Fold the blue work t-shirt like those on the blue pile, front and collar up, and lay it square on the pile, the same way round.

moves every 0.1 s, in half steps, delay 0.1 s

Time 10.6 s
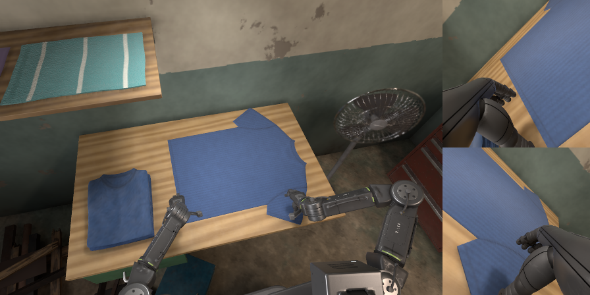C555 R581775363500600500478500597081t513490603i518589604m503590605r489590602l476588586e659708342 L463775358500600500523500403081t513510603i518411604m503410605r489410602l476412586e444719264

R502506498t500502501i500498501m500497500r500497500l500498501 L502504498t500498501i500502501m500503500r500503500l500502501
R502514498t500508501i500492501m500492500r500492500l500494503 L502512498t500492501i500508501m500508500r500508500l500506503
R502522496t500511501i500488501m500488500r500488500l500492504 L502522498t500489501i500512501m500512500r500512500l500508504
R502528496t500512500i500488500m500488500r500488500 L500528498t500488500i500512500m500512500r500512500
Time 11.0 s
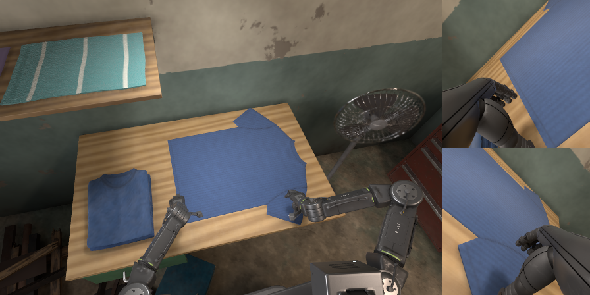C555 R582777363500600500478500597071t513497605i518580606m503582605r490582602l476582589e659709342 L463777358500600500523500403071t513503605i518420606m503418605r490418602l476418589e444720264

R504534494t500512500i500489500m500488500r500488500l501494503 L500534498t500489500i500511500m500512500r500512500l501506503
R504538494t500502500i500500499m500499500r500494500l501493502 L500538498t500498500i500500499m500501500r500506500l501507502
R504542494t500510500i500495500m500497500r500494500l500491502e494522508 L502542498500502500500t500490500i500505500m500503500r500506500l500509502
R504546494t500503500i500498500m500497500r500498500l500497501e496524508 L502544498t500497500i500502500m500503500r500502500l500502501
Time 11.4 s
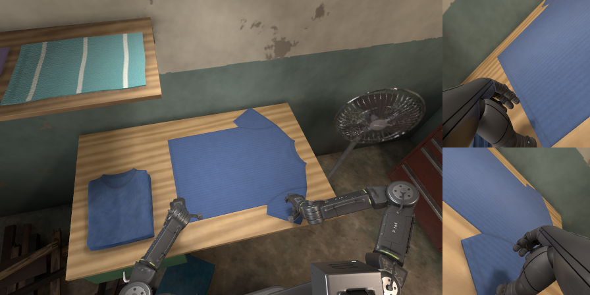C555 R582782363500600500478500597056t513505605i518573605m503574605r490571602l477575592e659711343 L463782358500600500523500403056t513495605i518427605m503426605r490428602l477426592e444721265

R504548494t500504500i500494500m500495500r500497500l500497500e496526508 L502548498t500496500i500505500m500505500r500503500l499501499
R506548494t500502500i500498500m500499500e492524508 L502548498t500496500m500501500l499500499
R506546494t501514498i500493499m500497499 L502546498t501485498i500508499m500503499l500501499
R504544492t500501500i500499500m500498500 L500544498t500498500i500502500m500502500l500498498
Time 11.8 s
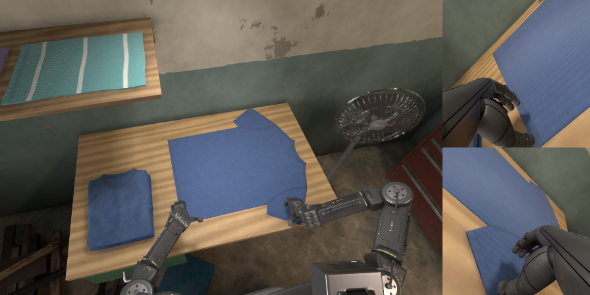C555 R583791362501600500478500597042t513514604i518567605m503570605r490568602l477570592e657716345 L463791358500600500522500402041t513485604i518433605m503430605r490432602l478433594e444724267

R504540492500500502500 L500540498t500504500i500499500l500498499
R504536494 L502536498l499497499
R504530496 L502528498l499497499
R504524496 L502522498l499497499
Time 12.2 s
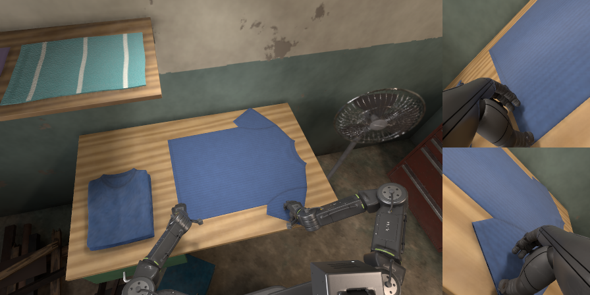C555 R583798361500600500477500597043t513512605i518567605m503568605r490568602l477570592e657720345 L463798358500600500522500402043t513488604i518433605m503432605r490432602l478433594e445726268

R502514496t500499500 Ll499497499
L502506498l499497499
R500502498 Ll499497499
Ll499497499
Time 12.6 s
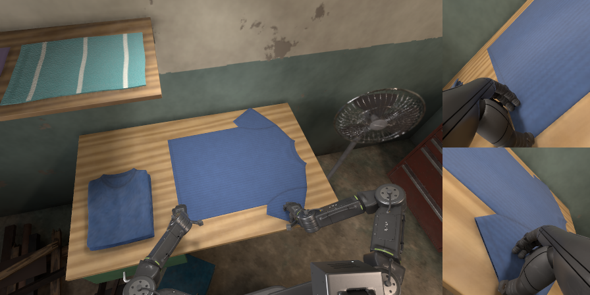C555 R583799361500600500478500597044t513511605i518567605m503568605r490568602l477570592e657722345 L463799358500600500522500402044t513489604i518432605m503432605r490432602l478433594e445727269

Ll499497498
Ll499497498
R502500498 Ll499497498
R502502498 L500502498l499497498
L500504498l499497498
R502504498 L500506498l499497498
L502506498l499497498
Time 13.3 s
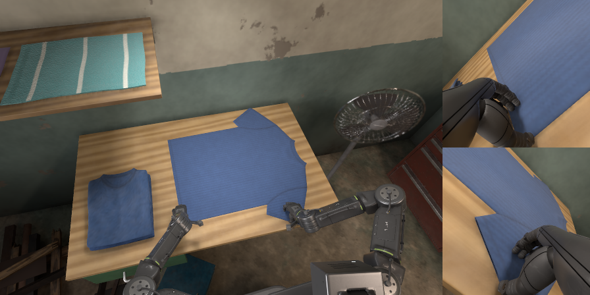C555 R583800361500600500478500597044t513511605i518567605m503568605r490568602l477570592e657722345 L463800358500600500522500402044t513489604i518432605m503432605r490432602l478433594e445727269

Ll499497498
R500504500m500499500 Ll499497498
L500504498498500500500l499497498
Li500500501l499497498
Ll499497498
Ll499497498
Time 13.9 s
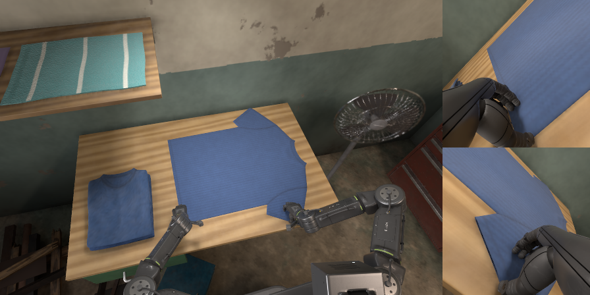C555 R583800361500600500478500597044t513511605i518567605m503568605r490568602l477570592e656722345 L463800358500600501522501402044t513489604i518433605m503432605r490432602l477433594e445727269

Ll499497498
Lm500501501l499497498
Ri500501501 Ll499497498
Ll499497498
Ll500497498
Rt500503500i500497500m500497501r500497500l500498500 L500504500t500497500i500503499m500503500r500503500l500494498
R500504500t500505500i500494499m500495500r500495500l500496500 L500504502t500495500i500506500m500505500r500505500l499496498
R500504504i500494499m500495500r500495500l500496500 L500504504m500505500r500505500l499497498
R500504504t500505500i500494500m500495500r500495500l500496500 L500504504t500495500i500505500m500505500r500505500l499498498
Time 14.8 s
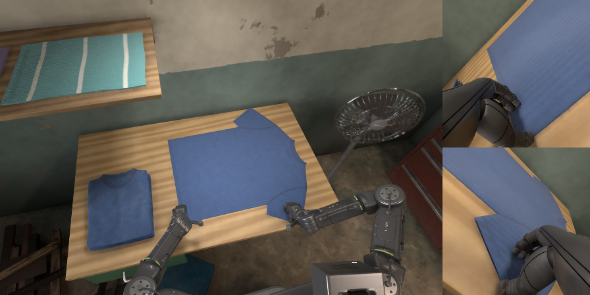C555 R583800361500600500478500597038t513514605i517564605m503565605r490564602l477567592e656722345 L463800358500600501522501402038t513486604i518436606m503435605r490436602l478432593e445727269

R500502504t500504500m500495500r500495500l500496500 L500504504t500496500i500506500m500505500r500505500
R500502504t500504500i500495500m500495500r500495500l500496500 L500504504t500496500i500507500m500505500r500505500
R500504506t500504500i500494500m500495500r500495500l500496500 L500504504t500496500m500505500r500505500l500502499
R500504506t500505500i500494500m500495500r500495500l500495500 L500504504t499496500i500507499m500505500r500505500l500505500
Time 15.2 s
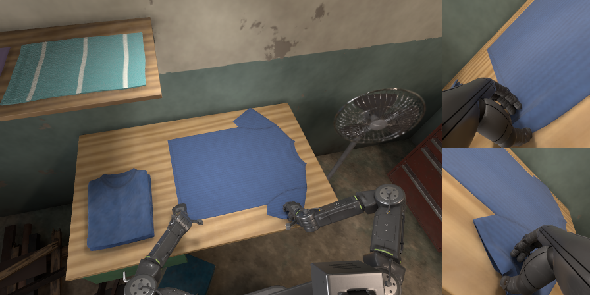C555 R583800362500600500478500597029t513518605i517559606m503560605r490558602l477562592e656722346 L463800360500600500522500402028t513481604i517441606m503441605r490442602l477430591e445727270

R500504506t500505500i500494500m500495500r500495500l500495500 L500504504t499496500i500507499m500505500r500505500l500506500
R500504504t500505500i500493500m500495500r500495500l500495500 L498504506t500496500i500506500m500505500r500505500l500506500
R500504504t500505500i500493500m500495500r500495500l500495500 L498504506t500496500i500505500m500504500r500505500l500506500
R500504506t500505500i500493500m500495500r500495500l500495500 L498504506t500496500i500505500m500504500r500505500l500505500
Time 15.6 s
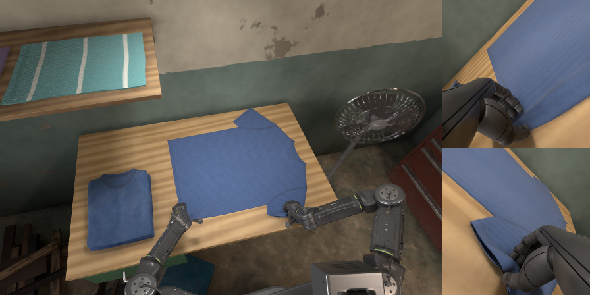C555 R583800364499600500478500597017t513524605i518553606m503554605r490552602l477556592e656722346 L462800361500600500522500402016t513476605i518448605m503447605r490448602l477438591e446727271

R500504506t500505500i500492499m500495500r500495500l500495500 L500504504t500496500i500506500m500504500r500505500l500505500
R500504506t500505500i500492499m500495500r500494500l500495500 L500504504t500495500i500505500m500504501r500505500l500505500
R500504504t500506500i500492499m500495500r500494500l500495500 L500504506t500495500i500506500m500504501r500505500l500505500
R500504504t500506500i500493499m500495500r500494500l500494500 L498504506t500494500i500507499m500505500r500506500l500505500
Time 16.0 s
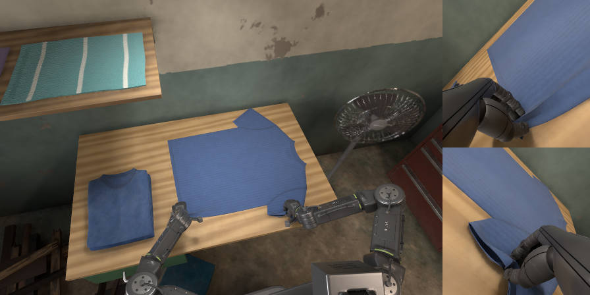C555 R582800365499600500478500597006t513529605i518546606m503549605r490546602l477550592e656722346 L462800362500600500522500402009t513473605i518452606m503451605r490453602l477443592e446727272

R500504506t500507499i500494498m500495500r500494500l500494500 L498504506t500493500i500507499m500506500r500506500l500505500
Rt500507499m500495500l500494500 Lt500491499i500506498m500506500r500505500l500505500
Rt500504499i500498500m500494500l500495500 Lt500496498m500506499l500505500
Rt500506498i500498499 Lt500491498m500502499l500506500
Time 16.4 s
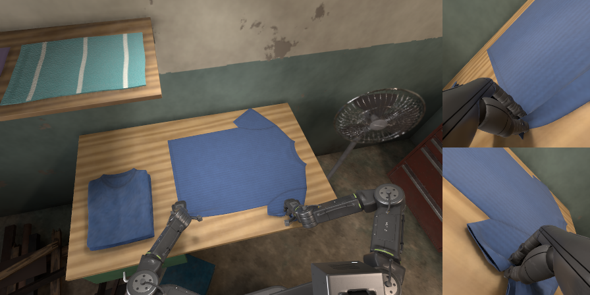C555 R582800366500600500477500597001t512529606i518541605m503543606r490539603l476542592e656722346 L462800363500600500522500402002t513472606i518459605m503457606r490461603l477450592e446728273

Rt501519494i499491497m500496498 Lt501479494i499508497m501504498l500509500
R502504498t503530487i497485493m501494495 Lt503467487i498513494m501506496
Rt504537481i496481490m501492494 Lt504461480i497517491m501509495
hold
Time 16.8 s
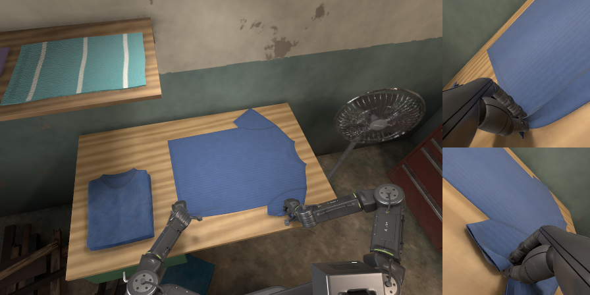C555 R582800366500600500477500597000t513531606i520542605m504543606r490538603l476540592e656722346 L462800363500600500522500402000t513470606i518459605m504458605r490462603l476459592e446728273

Lt504463481
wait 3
R500494502 L502500500
R500484506 L502496500
R499472510 L500490500498500500500
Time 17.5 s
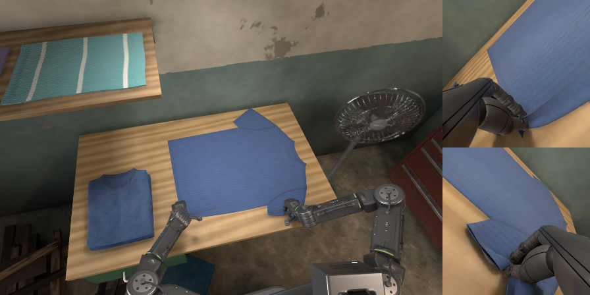C555 R582800366500600500478500597000t513531605i519542606m503543605r490538603l476540592e656721346 L462800363500600500522500402000t513469606i519458605m505457606r490462603l476460592e446727273

R499460514498500500500 L500484498
R497452518 L500480498
R497446524498500500500 L502478498498498500500
R494442530498500498500 L502476500
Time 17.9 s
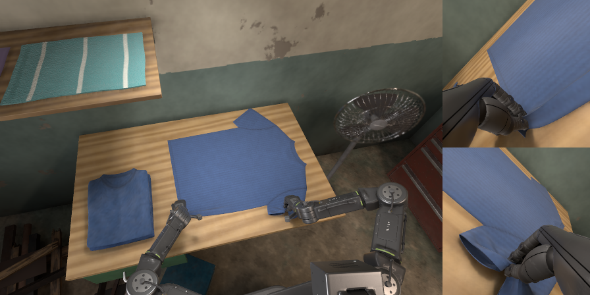C555 R582793369500600499478501597000t513532605i519542606m503543605r490538603l476540592e657717345 L462798363500600499522499402000t513469606i519458606m505457606r490462603l476460592e446726273

R494438536496500498500e496460498 L502476500496498500500
R492438540e490460499 L500476502496500500500
R491436546496500500500e492460498 L500478502496500500500
R489438551496500500500 L500478504496500500500
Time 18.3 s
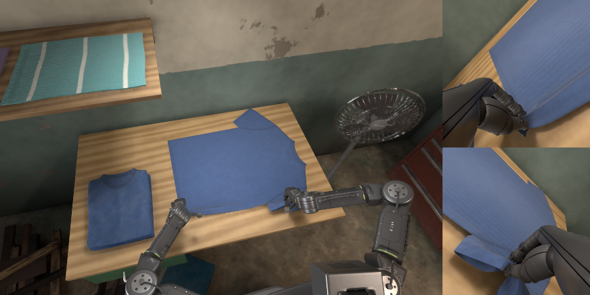C555 R581785374501600497478503597000t513532605i519543606m503543605r490538603l476540592e657713345 L462794363500600497523497403000t513469606i519458606m505457606r490462603l476460592e446725273

R489440555496500500500 L500480506494500500500
R489444557496500498500 L500482508
R488446559496500500500 L499484510494500498500
R489454557496500500500 L497486512
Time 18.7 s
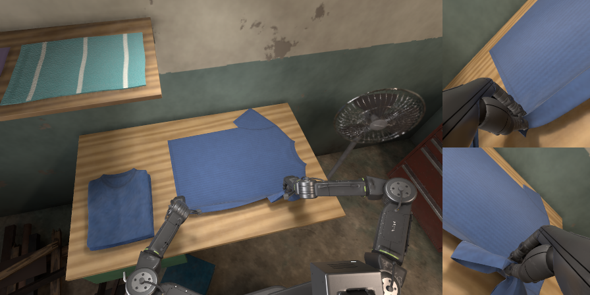C555 R579775383501600495478506597000t513533605i519543606m503542605r490538603l476540592e655707345 L462791364501600494523494403000t513469606i519458606m505457606r490462603l476460592e446724274

R489458553 L497486512496500500500
R491466548498500500500 L499490510
R492474538e478488507 L500492506498500500500
R495482524 L500494504
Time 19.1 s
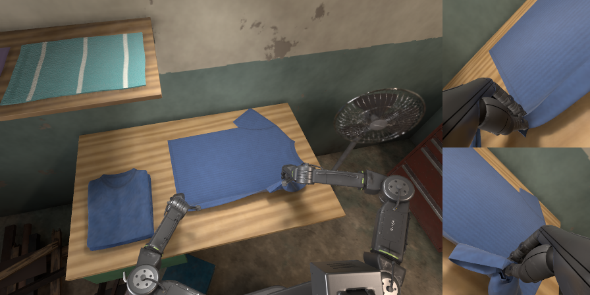C555 R577768392502600492478508597000t513533605i519543606m503542605r490538603l476540592e651705346 L461789366501600492523492403000t513469606i519458606m505457606r490462603l476460592e447723276

hold
R500496502
L502498498
hold
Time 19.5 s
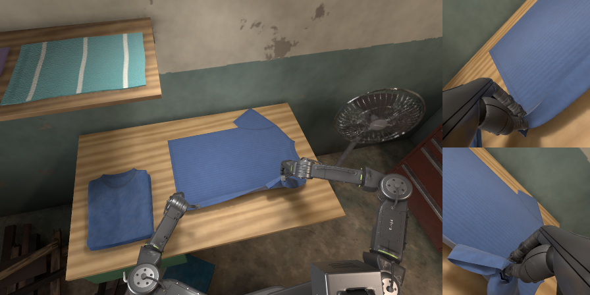C555 R576766395502600492478508597000t513533605i519543606m503542605r490538603l476540592e649704346 L461789367502600491523491403000t513469606i519458606m505457606r490462603l476460592e447723277

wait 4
B501500500
B508500500
B520499500
B531499500
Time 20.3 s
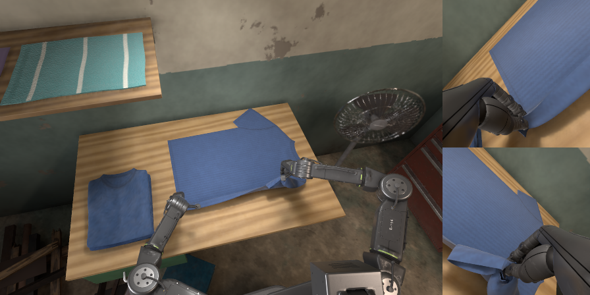C555 R576766396502600492478508597000t513533605i519543606m503542605r490538603l476540592e649704347 L461788368502600492523492403000t513469606i519458606m505457606r490462603l476460592e447723278

B537499500
B536499500
B529498500
B516499500
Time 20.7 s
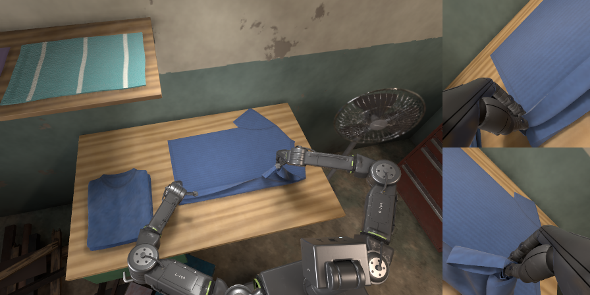C555 R571767414502600491478509597000t513533605i519543606m503542605r490538603l476540592e645704364 L457790385502600491522491403000t513469606i519458606m505457606r490462603l476460592e443723295

hold
R505494490500500500500
hold
R500502504
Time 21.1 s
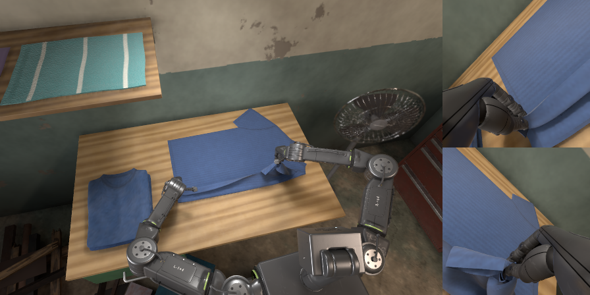C555 R572766414502600492478508597000t513533605i519543606m503542605r490538603l476540592e645704365 L457788386502600492523492403000t513469606i519458606m505457606r490462603l476460592e443723296

hold
hold
hold
hold
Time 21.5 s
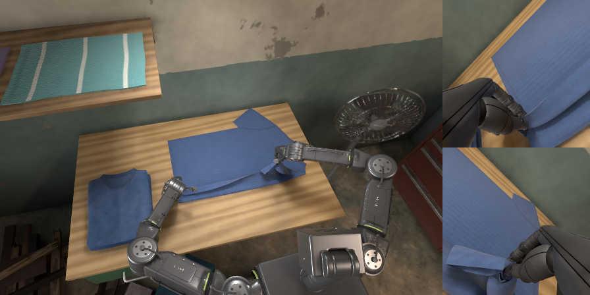C555 R571766415502600491478509597000t513533605i519543606m503542605r490538603l476540592e645704365 L456789386502600491522491403000t513469606i519458606m505457606r490462603l476460592e443723296

hold
hold
hold
hold
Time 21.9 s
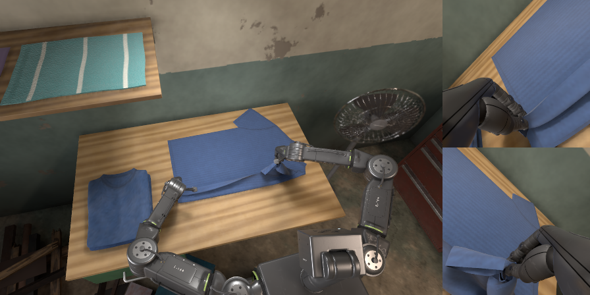C555 R572766415502600491478509597000t513533605i519543606m503542605r490538603l476540592e645704365 L456789386502600491523491403000t513469606i519458606m505457606r490462603l476460592e443723296

hold
hold
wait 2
R499504510 L500500502498500500500
R497510522 L500500504494500498500
